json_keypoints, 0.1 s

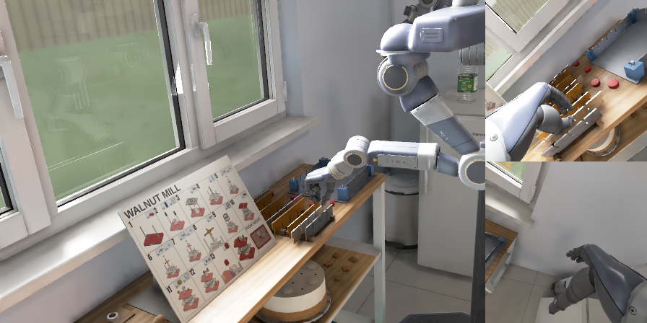R 459 -374 422, 0 0 -100, 100 0 0, 96, tips 15 -12 123, 21 106 124, 4 106 125, -13 107 122, -28 104 102. L 319 280 86, 17 1 -99, -98 -8 -17, 8, tips 15 -35 124, 24 -58 126, 6 -58 125, -10 -40 66, -22 -39 60. Base. Camera -590 1290 706, 74 -59 -33, -65 -75 -10
{"right": {"points": [459.7, -374.7, 541.8, 401.4, -374.3, 421.9, 517.4, -374.3, 421.7], "thumb": [14.9, -12.0, 123.1], "index": [21.1, 105.6, 124.2], "middle": [3.9, 106.3, 125.3], "ring": [-12.6, 106.7, 121.6], "little": [-28.1, 104.4, 102.2]}, "left": {"points": [299.1, 279.0, 203.9, 305.7, 279.2, 83.3, 332.7, 281.3, 88.0], "thumb": [14.6, -35.5, 124.0], "index": [24.0, -58.3, 125.9], "middle": [6.3, -57.8, 125.3], "ring": [-10.2, -40.1, 65.9], "little": [-21.6, -38.8, 59.7]}, "base": [0.0, 0.0, 0.000]}

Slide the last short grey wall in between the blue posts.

{"right": {"points": [459.6, -374.6, 541.9, 401.5, -374.3, 421.9, 517.5, -374.3, 421.8]}, "left": {"points": [279.2, 311.0, 200.3, 285.6, 312.0, 79.7, 312.3, 317.6, 84.3], "thumb": [14.1, -36.1, 124.0], "middle": [6.3, -57.2, 125.3], "ring": [-10.2, -40.1, 65.8], "little": [-21.3, -38.7, 59.7]}, "base": [0.0, 0.1, 0.000]}
